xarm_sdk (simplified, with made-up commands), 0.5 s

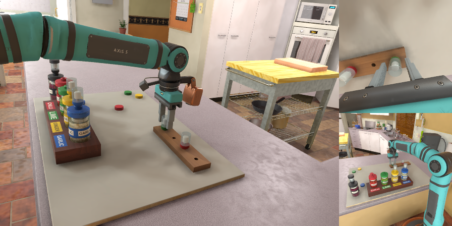R 692 138 59, 0 0 -100, -7 100 0, 48. Camera 345 -563 432, 42 82 -40, 90 -42 9
arm.set_servo_cartesian([692.4, 137.6, 59.0, 180.0, 0.2, -175.9])
arm.set_gripper_position(374)

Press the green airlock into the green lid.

arm.set_servo_cartesian([691.9, 137.0, 78.5, 180.0, 0.1, -175.9])
arm.set_gripper_position(143)
